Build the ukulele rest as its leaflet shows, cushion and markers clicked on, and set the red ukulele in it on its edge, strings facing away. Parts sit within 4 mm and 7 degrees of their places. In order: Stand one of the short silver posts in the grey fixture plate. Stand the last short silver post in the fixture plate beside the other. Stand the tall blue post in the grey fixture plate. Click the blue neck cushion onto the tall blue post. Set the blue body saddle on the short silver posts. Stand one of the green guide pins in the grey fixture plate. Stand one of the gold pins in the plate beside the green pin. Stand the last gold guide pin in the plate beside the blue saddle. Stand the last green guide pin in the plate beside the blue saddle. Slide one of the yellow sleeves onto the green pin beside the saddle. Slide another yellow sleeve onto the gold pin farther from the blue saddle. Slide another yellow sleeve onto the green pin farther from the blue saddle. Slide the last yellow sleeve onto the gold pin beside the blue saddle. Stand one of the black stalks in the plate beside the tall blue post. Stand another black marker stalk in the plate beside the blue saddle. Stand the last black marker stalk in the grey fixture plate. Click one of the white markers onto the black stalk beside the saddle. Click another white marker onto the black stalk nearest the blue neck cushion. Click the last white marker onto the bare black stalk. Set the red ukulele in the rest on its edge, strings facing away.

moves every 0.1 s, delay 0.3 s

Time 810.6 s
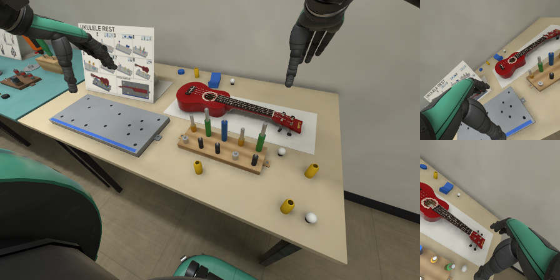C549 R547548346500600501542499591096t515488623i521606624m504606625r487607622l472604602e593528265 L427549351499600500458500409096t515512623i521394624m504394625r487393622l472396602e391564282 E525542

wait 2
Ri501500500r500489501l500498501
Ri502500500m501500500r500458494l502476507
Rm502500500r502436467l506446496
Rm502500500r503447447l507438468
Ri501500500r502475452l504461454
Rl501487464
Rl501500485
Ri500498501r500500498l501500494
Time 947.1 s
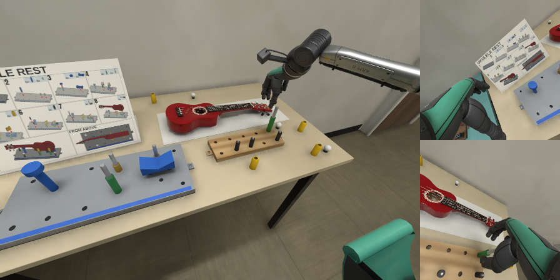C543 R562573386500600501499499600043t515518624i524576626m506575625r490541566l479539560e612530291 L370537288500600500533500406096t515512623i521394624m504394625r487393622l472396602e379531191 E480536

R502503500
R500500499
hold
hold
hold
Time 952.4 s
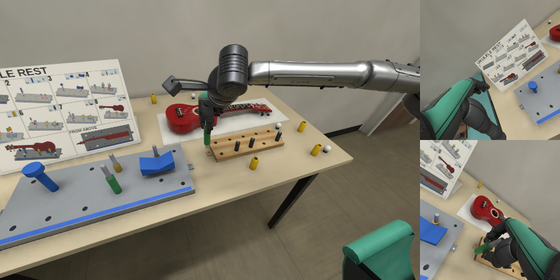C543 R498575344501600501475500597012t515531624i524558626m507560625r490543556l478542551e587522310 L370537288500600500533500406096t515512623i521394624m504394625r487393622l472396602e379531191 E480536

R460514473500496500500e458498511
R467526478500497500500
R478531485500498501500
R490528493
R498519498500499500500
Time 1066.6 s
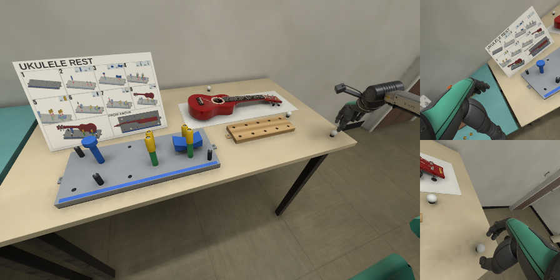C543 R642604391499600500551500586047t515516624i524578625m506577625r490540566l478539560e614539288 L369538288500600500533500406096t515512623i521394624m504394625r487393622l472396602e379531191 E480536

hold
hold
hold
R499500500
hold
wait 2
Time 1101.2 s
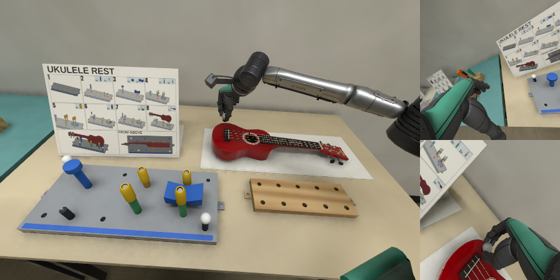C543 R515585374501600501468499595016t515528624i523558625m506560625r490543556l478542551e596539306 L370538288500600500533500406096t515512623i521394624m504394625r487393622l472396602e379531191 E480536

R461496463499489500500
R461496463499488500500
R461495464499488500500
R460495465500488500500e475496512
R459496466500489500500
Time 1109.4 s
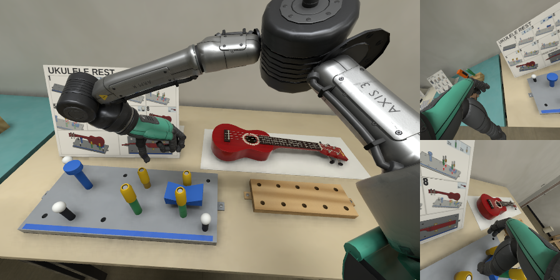C543 R476584332502600498590498543068t515505625i524588626m506588626r490541566l478539560e531513312 L369538288500600500533500406096t515512623i521394624m504394625r487393622l472396602e379531191 E480536

R516501509500519500500e507503503
R516501509500519500500e508503503
R516501508500519500500e508505504
R515502508500519499500
R515502509500519499500
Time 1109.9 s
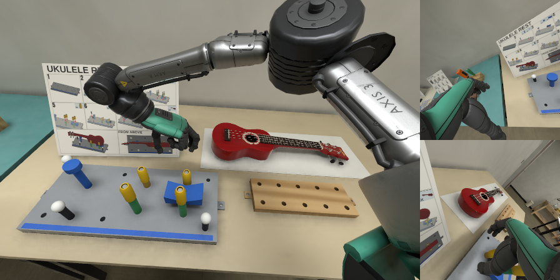C543 R483585336501600498599499512068t515505625i524588626m506588626r490541566l478539560e535515314 L369538288500600500533500406096t515512623i521394624m504394625r487393622l472396602e379531191 E480536

R516501509501518500500
R517502508501518500500e507496501
R517501508500519500500e508495500
R516500508500519500500e508500502
R516503509500519500500
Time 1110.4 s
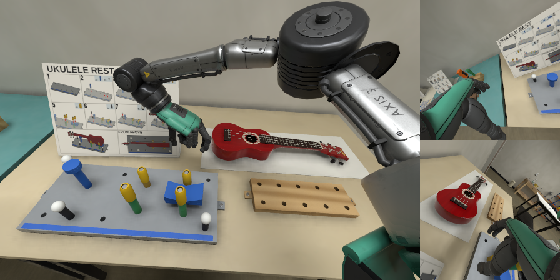C543 R492586340501600498597499476068t515505625i524588626m506588626r490541566l478539560e540517315 L370538288500600500533500406096t515512623i521394624m504394625r487393622l472396602e379531191 E480536

R517502510500519500500
R518502509500519500500
R517502508501519500500
R517502508501519500500
R518501509500519500500
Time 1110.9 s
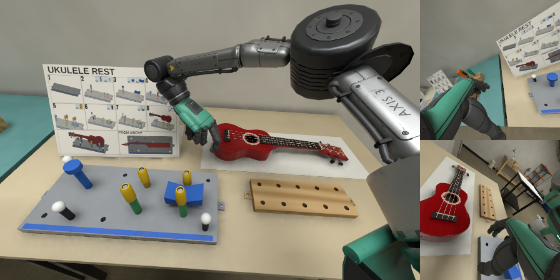C543 R501587345500600498582499443068t515505625i524588626m506588626r490541566l478539560e546518317 L369538288500600500533500406096t515512623i521394624m504394625r487393622l472396602e379531191 E480536

R519502510500518500500
R519502510500518500500
R519502510501519500500
R520502509501519499500
R521502510500519499500
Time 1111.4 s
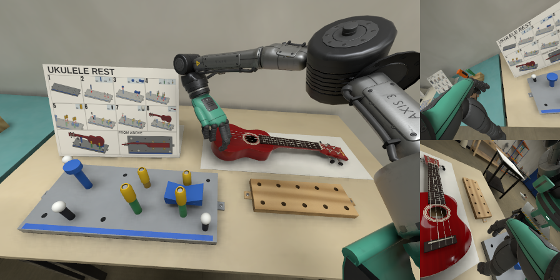C543 R511588350499600499557500418068t515505625i524588626m506588626r490541566l478539560e554521318 L369538288500600500533500406096t515512623i521394624m504394625r487393622l472396602e379531191 E480536

R521502511500519500500
R522502511500519500500
R523502511500519500500
R524503512501518500500
R524503512501517500500
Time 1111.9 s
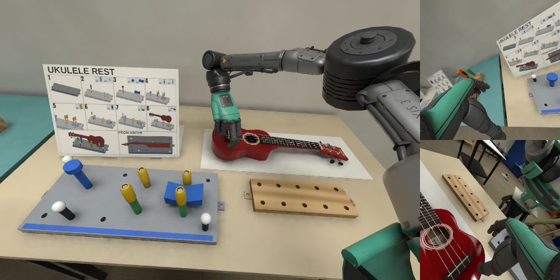C543 R523589357499600499520500402068t515505625i524588626m506588626r490541566l478539560e563524318 L369538288500600500533500406096t515512623i521394624m504394625r487393622l472396602e379531191 E480536

R520502510500513499500
R514501507500509499500
R507500504500505500500
hold
R500500500
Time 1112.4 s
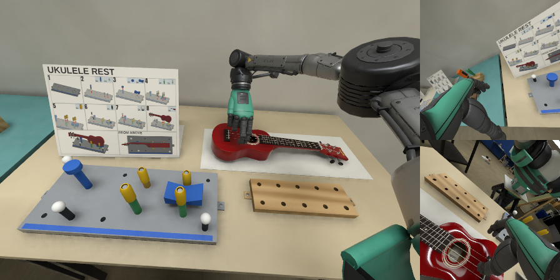C543 R533591362500600500496500400068t515505625i524588626m506588626r490541566l478539560e569526317 L369538288500600500533500406096t515512623i521394624m504394625r487393622l472396602e379531191 E480536

hold
B500499500
B499493500
B496483500
B493472500
B491463500
B490456500
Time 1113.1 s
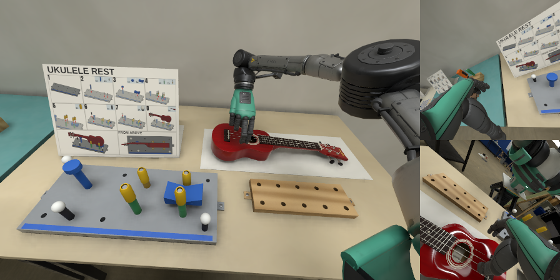C543 R534591362500600500495500400068t515505625i524588626m506588626r490541566l478539560e572526317 L370539288501600500533500406096t515512623i521394624m504394625r487393622l472396602e381531191 E480536

B489453500
B489453500
B490457500
B492464501
B494473500
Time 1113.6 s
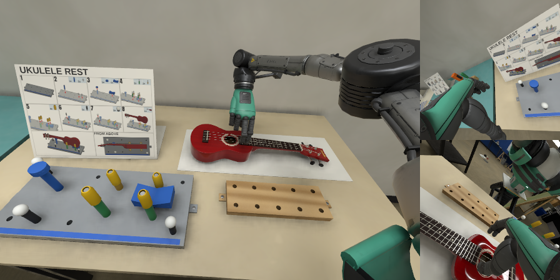C543 R534591362499600500495500400068t515505625i524588626m506588626r490541566l478539560e572526317 L369538288500600500533500406096t515512623i521394624m504394625r487393622l472396602e381531191 E480536

B496484500
hold
hold
hold
hold
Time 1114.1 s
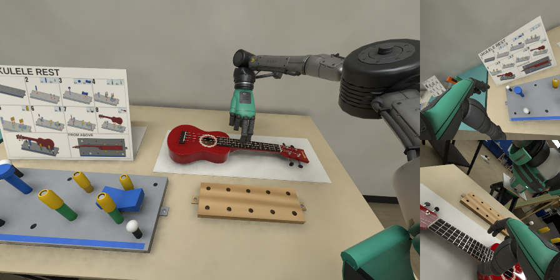C543 R534591362499600500495500400068t515505625i524588626m506588626r490541566l478539560e569526317 L369538288500600500533500406096t515512623i521394624m504394625r487393622l472396602e377531191 E480536

hold
hold
hold
hold
hold
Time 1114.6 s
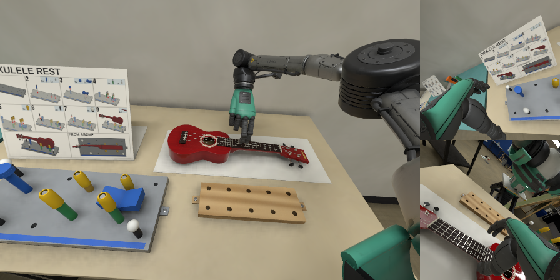C543 R534591362499600500495500400068t515505625i524588626m506588626r490541566l478539560e569526317 L369538288500600500533500406096t515512623i521394624m504394625r487393622l472396602e378531191 E480536

hold
R500508500t500504500i500497500m500495500
R498518500500501500500
R497525500501501501500t500504500m500495500
R498528500501501501500t500504500i500497500m500495500
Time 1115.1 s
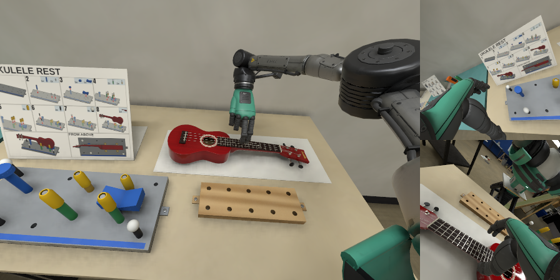C543 R534591362499600500495500400068t515505625i524588626m506588626r490541566l478539560e570527317 L369538288500600500533500406096t515512623i521394624m504394625r487393622l472396602e379531191 E480536

R499524500t500504500m500495500
R499517500t500504500i500497500m500494500
R500508500t500504500i500497500m500494500
Rt500504500i500496500m500494500
Rt500504500i500496500m500494500
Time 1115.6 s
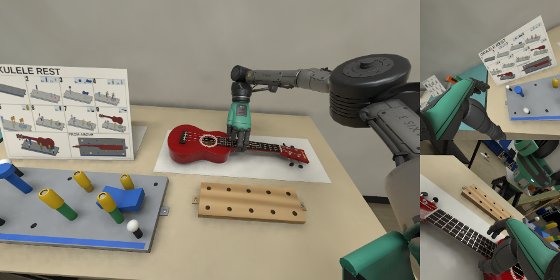C543 R533605362499600501494501400055t515512625i524583626m506579626r490541566l478539560e567533318 L369538288500600500533500406096t515512623i521394624m504394625r487393622l472396602e379531191 E480536

Rt500504500i500495500m500494500
R500500500t500504500i500494500m500499500
Rt500504500i500494499m500500499
Rt500504500i500493500
Rt500505500i500494500
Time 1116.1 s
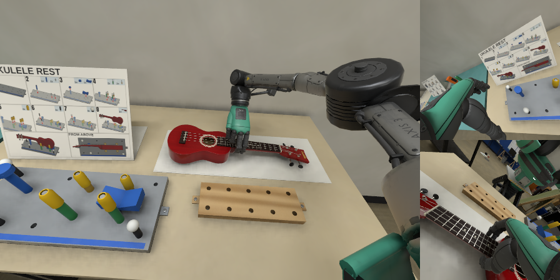C543 R533605362499600501494501400044t515517625i524577626m506573626r490541566l478539560e568533318 L369538288500600500533500406096t515512623i521394624m504394625r487393622l472396602e379531191 E480536

Rt500505500i500499500
Rt500505499i500496499m500497499
Rt501516497i499491498m500492498r500500498l501501498
Rt502526492i498485496m500487496r500500497
Rt502528491i498484495m500486495l501500497
Rt502529491i498483495m500485495r500500497l500500497
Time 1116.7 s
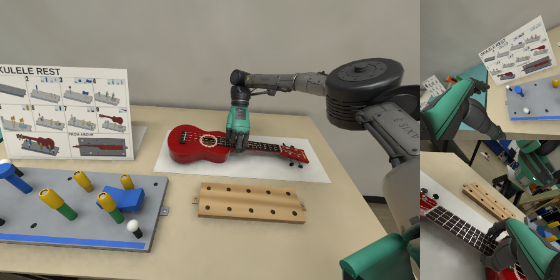C543 R533605362499600501494501400037t515521625i524572626m506573625r490541566l479539559e567533318 L369538288500600500533500406096t515512623i521394624m504394625r487393622l472396602e379531191 E480536

Rr500500497 E502500
Rl500500498 E518500
Rm499486496r500500497l501501498 E545500
E569500
Ri498484496r500501497l500501498 E575500
E557500
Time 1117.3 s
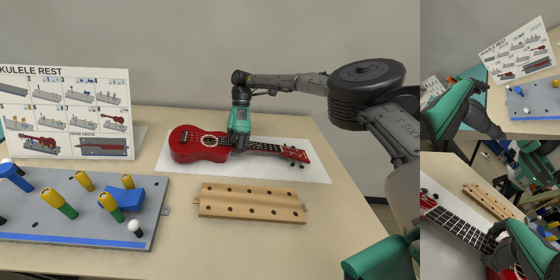C543 R542605360499600501487501401035t515522624i524571625m506572625r490540560l479540555e573533313 L374538297500600500527500404096t515512623i521394624m504394625r487393622l472396602e376531199 E484536

Rr500501498l500500498
hold
hold
Rr499501499l500501499
hold
